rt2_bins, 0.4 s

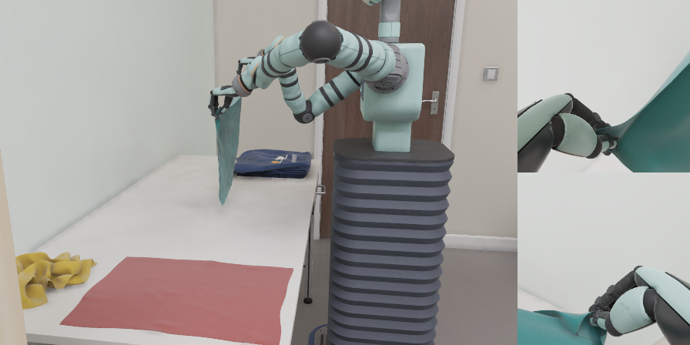R 510 -151 1240, 41 -18 -89, 81 -36 45, 0, tips 12 32 104, 18 40 105, 3 39 105. L 509 216 1162, 32 -18 -93, -94 9 -34, 0, tips 13 -37 104, 19 -41 105, 4 -33 103. Base. Camera 159 1613 1359, 15 -96 -25, -99 -16 0

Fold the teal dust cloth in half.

0 127 127 107 130 132 125 255 128 128 128 128 128 128 128 128 128 127 134 153 157 124 124 255 128 128 128 128 128 128 128 128 128 128 128 128
